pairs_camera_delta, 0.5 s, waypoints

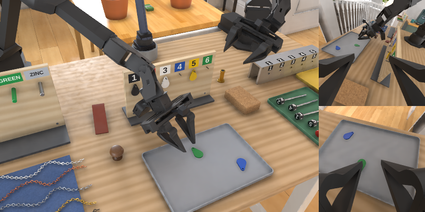R 66 92 675, 48 86 17, -66 48 -57, 35. L 214 -143 774, -70 69 -18, -68 -58 45, 66. Camera 558, 1 -77 -64

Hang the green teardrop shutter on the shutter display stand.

R: position x=-65 y=-8 z=-48 rotation rx=+0.2 ry=+0.3 rz=+0.0 | L: position x=-42 y=+91 z=-57 rotation rx=+4.6 ry=+7.6 rz=-4.3 grip=-17
